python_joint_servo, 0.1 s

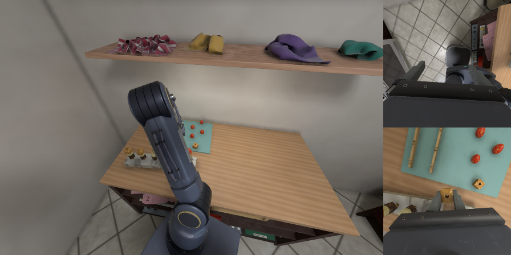R joints -10 28 -69 113 32 22 -21, 340 -531 954, 19 -28 -94, -82 -58 1, 28. L joints -12 3 6 77 -20 105 13, 371 246 1284, 0 0 -100, 0 -100 0, 110. Torso joints 557. Base. Head -64 43. Camera 8 -75 1576, 32 -65 -69, -90 -44 0
right.servo_j([-0.174, 0.484, -1.203, 1.972, 0.551, 0.379, -0.373])
right.gripper.move(0.028)
left.servo_j([-0.207, 0.048, 0.097, 1.352, -0.351, 1.836, 0.227])
left.gripper.move(0.110)
torso.move(0.557)
base.move(0.000, 0.000, 0.000)
head.move(-1.119, 0.756)

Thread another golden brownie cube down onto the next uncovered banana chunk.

right.servo_j([-0.442, 0.597, -1.377, 1.997, 0.580, 0.442, -0.165])
right.gripper.move(0.026)
left.servo_j([-0.206, 0.047, 0.097, 1.351, -0.350, 1.837, 0.227])
